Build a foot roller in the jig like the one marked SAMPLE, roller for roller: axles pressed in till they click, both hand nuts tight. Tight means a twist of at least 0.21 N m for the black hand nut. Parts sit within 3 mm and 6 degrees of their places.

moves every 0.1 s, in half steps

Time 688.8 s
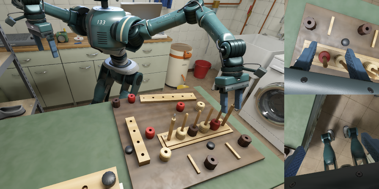C538 R396571413500600499418500558110e350527472 L587593348517590461407501462056e560528442

L569530463505480501500
L586548476504480502500
L587556482504482502500
L574568485504486502500
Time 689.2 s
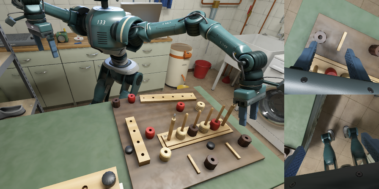C538 R396571413500600499418500558110e350527472 L602601342520592467413501450056e560539428

L559576489503488501500
L535570493
L515550498
L504526500
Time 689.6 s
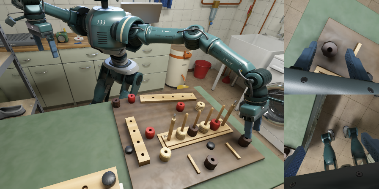C538 R396571413500600499418500558110e350527472 L610615341521593469416501446056e558549420

hold
hold
hold
L499520503
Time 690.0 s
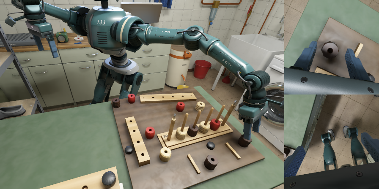C538 R396571413500600500418500558110e350527472 L611616341521593469416501446056e558550419

L498538504
L497548502
L498544501500498500460
L500530500502500499460
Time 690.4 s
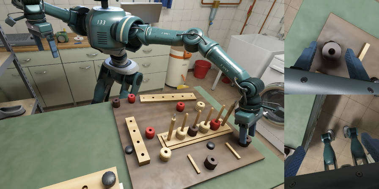C538 R396571413500600500418500558110e350527472 L610624341522593469416501445052e558552418

L500512500500500500460
L500502500500500500460
L500500500501500502490
L500500500501500502490
